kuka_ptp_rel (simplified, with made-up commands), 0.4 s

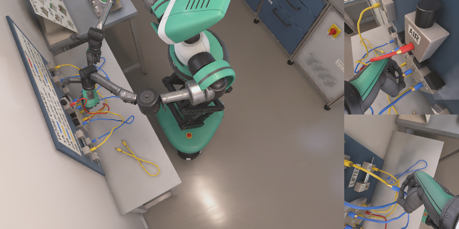R joints 103 76 -99 122 -107 72 -23, 495 -256 985, 48 57 -67, 1 -77 -64, 0, tips 18 37 105, 19 53 108, 7 44 63, -10 42 56, -22 41 51. L joints 95 -7 -95 56 -118 93 -21, 602 -82 966, 41 -30 -86, -11 -96 27, 0, tips 17 -42 105, 19 -54 108, 6 -46 62, -10 -43 56, -22 -42 51. Torso joints 268. Base. Camera 428 619 2209, -15 -33 -93, -88 47 -2

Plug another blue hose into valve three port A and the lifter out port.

R: PTP_REL {A1 -0.05, A2 -0.20, A3 -0.03, A4 -0.26, A5 0.04, A6 -0.04, A7 -0.06}
L: PTP_REL {A1 -0.10, A2 -0.63, A3 -0.07, A4 -2.40, A5 -0.01, A6 -0.87, A7 -1.54}
L: GRIP(0.6)
